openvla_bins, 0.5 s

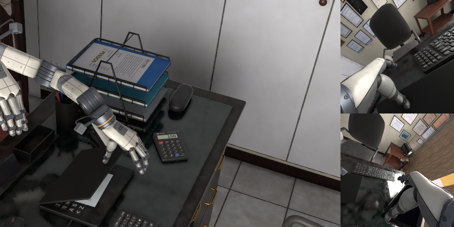R -384 4 1315, -10 81 58, 70 48 -53, 96, tips 15 -12 123, 21 106 124, 4 106 125, -13 107 122, -28 104 102. L -136 152 1640, -1 83 56, -94 -20 28, 96, tips 15 14 122, 21 -106 124, 4 -106 125, -13 -107 122, -28 -104 102. Camera 1212, 10 -81 -58

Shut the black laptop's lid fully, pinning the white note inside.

128 128 128 128 128 128 255 128 128 128 128 128 128 128 128 128 128 128 128 128 128 128 140 168 149 120 139 113 234 128 126 128 128 128 128 128 128 128 128 128 128 128 128 128
